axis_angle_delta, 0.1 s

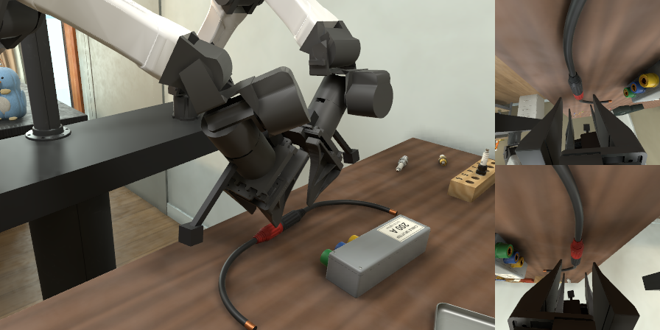R 488 49 49, 2 67 -74, -100 8 5, 46. L 494 142 49, -1 -69 -73, 100 -8 6, 46. Camera 802 -402 360, -56 73 -39, 78 62 4

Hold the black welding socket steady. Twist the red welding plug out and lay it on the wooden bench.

right position: 0.3 0.9 -1.7; rotation: 0.94 -0.03 0.34 2.8; gripper: 4.6
left position: -0.1 -0.6 -1.7; rotation: -0.87 -0.06 0.49 2.7; gripper: 4.7
